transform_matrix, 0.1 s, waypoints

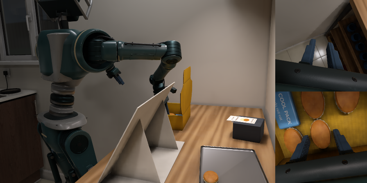R 466 -228 33, 12 -21 -97, -88 -47 0, 53. L 510 221 169, 57 -9 -82, -16 -99 0, 26. Base. Camera -491 -1094 431, 64 74 -20, 75 -66 -4
right matrix: 0.459 -0.881 0.117 0.466 -0.855 -0.473 -0.211 -0.228 0.242 -0.003 -0.970 0.033; gripper: 0.053
left matrix: 0.806 -0.155 0.571 0.510 -0.124 -0.988 -0.094 0.221 0.579 0.005 -0.816 0.169; gripper: 0.026
base: 0.000 0.000 0.000

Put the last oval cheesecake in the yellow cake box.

right matrix: 0.455 -0.883 0.119 0.466 -0.857 -0.470 -0.211 -0.227 0.242 -0.006 -0.970 0.076
left matrix: 0.806 -0.156 0.571 0.509 -0.128 -0.988 -0.090 0.221 0.578 0.000 -0.816 0.169
